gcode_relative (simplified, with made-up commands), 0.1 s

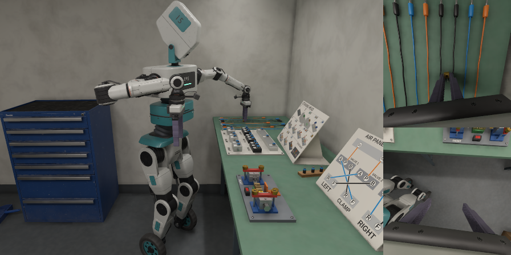R 345 -369 209, 0 0 -100, 44 -90 0, 100. L 226 757 18, 0 0 -100, -66 76 0, 15. Base. Camera 999 -1275 602, -52 80 -29, 84 54 -2

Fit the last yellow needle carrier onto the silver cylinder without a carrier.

T2 G91 G1 X-0.3 Y-1.3 Z8.9 A0.0 B0.0 C0.0 S7.1
